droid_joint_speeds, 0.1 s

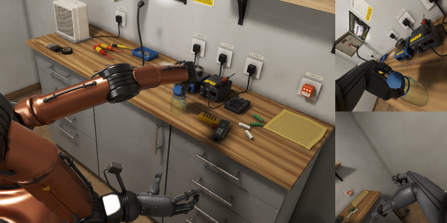R joints -25 20 -22 146 -12 -62 77, 473 -67 1111, 57 81 -16, 81 -58 -4, 81, tips 13 -10 103, 18 89 104, 3 90 105, -11 90 102. L joints -6 67 -71 58 -5 44 74, 568 556 995, 0 25 -97, 0 -97 -25, 46, tips 13 -10 105, 17 -67 105, 3 -69 106, -11 -64 102. Torso joints 120. Camera 373 -574 1668, 11 82 -57, 99 -9 6

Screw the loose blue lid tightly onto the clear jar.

[0.01, 0.00, 0.00, 0.00, -0.01, 0.00, 0.01, 0.00, 0.000, 0.000, 0.000, 0.000, 0.000, 0.000, 0.000, 0.000, 0.000, 0.000, 0.000, 0.000, 0.31, -0.17, 0.35, -0.36, 0.17, 0.31, -0.35, 0.62, 0.000, 0.000, 0.000, 0.000, 0.000, 0.000, 0.000, 0.000, 0.000, 0.000, 0.000, 0.000, 0.000]
